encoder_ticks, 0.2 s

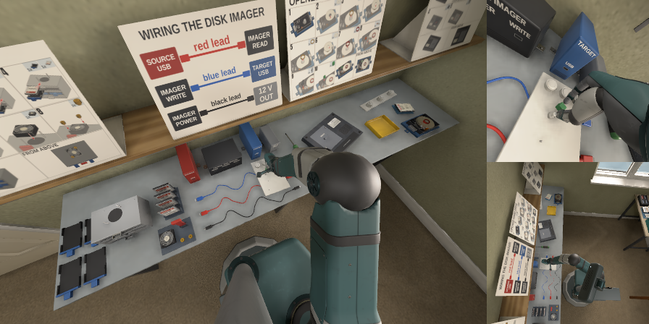R joints -72 47 109 -10 -3, 223 532 31, 1 -6 -100, 28 96 -5, 8, tips 15 30 125, 15 63 125, 6 44 74. Torso joints 629. Base. Head 68 62. Camera -36 233 801, 18 43 -88, 93 -38 0
1234,2587,3284,1933,2018,8,15,30,125,15,63,125,6,44,74,629,0,0,2048,2821,2754

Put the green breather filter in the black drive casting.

1234,2588,3283,1934,2018,6,15,34,124,16,62,125,6,43,74,629,0,0,2048,2820,2754
